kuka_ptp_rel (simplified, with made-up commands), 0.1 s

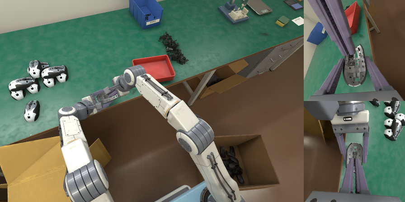R joints -15 44 54 19 57 92, 903 48 119, 34 37 -86, 92 3 38, 4. L joints 5 46 74 70 54 29, 925 58 71, 43 -72 -54, -81 -5 -58, 57. Torso joints 474. Camera 481 111 833, 38 -28 -88, -44 -89 10

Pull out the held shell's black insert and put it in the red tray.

R: PTP_REL {A1 0.05, A2 -0.21, A3 0.52, A4 0.13, A5 -0.51, A6 0.02}
R: GRIP(0.0)
L: PTP_REL {A1 0.01, A2 0.04, A3 -0.09, A4 -0.04, A5 0.02, A6 0.05}
L: GRIP(47.6)
